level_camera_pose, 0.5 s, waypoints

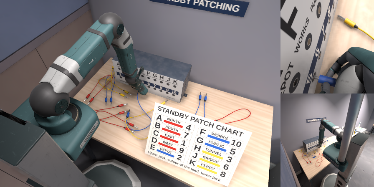R -40 914 834, -20 66 72, 61 66 -43, 2, tips 17 35 106, 18 57 107, 7 45 63. Base. Camera 963, -3 76 65, 100 5 0
R490728459480566572561566457002t500500500i500500500m500500500 B500500500

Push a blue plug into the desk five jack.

R492728462484561577562568460000t504520486i504480487m500499500
